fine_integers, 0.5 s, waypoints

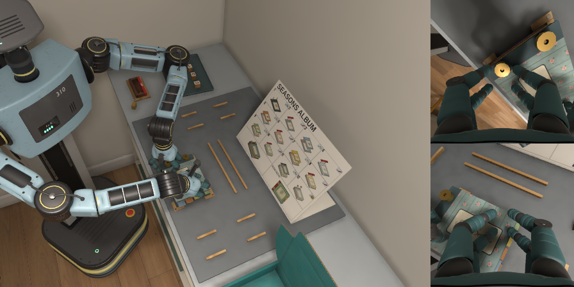R 547 157 73, 6 64 -77, 100 -9 0, 17, tips 19 -16 131, 19 17 131, -19 16 131, -19 -16 131. L 404 154 63, 0 0 -100, 93 37 0, 33, tips 19 24 131, 19 -25 131, -19 -24 131, -19 24 131. Base. Camera 903 -374 1132, -30 53 -79, 84 54 4
54707,15734,7330,-19128,-17414,-6952,1655,1866,-1624,13060,1857,1652,13125,-1857,1613,13124,-1857,-1597,13129,40428,15411,6336,-17679,-25936,46,3293,1899,2442,13086,1857,-2471,13118,-1857,-2445,13100,-1857,2444,13104,0,0,0

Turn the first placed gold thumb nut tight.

54714,15724,6705,-19131,-17439,-6944,1689,1866,-1610,13033,1857,1649,13159,-1857,1770,13199,-1857,-1966,13259,40490,15439,6281,-17647,-25952,54,2433,1799,2107,13087,1857,-2086,13117,-1857,-2057,13101,-1857,2055,13105,5,-4,1
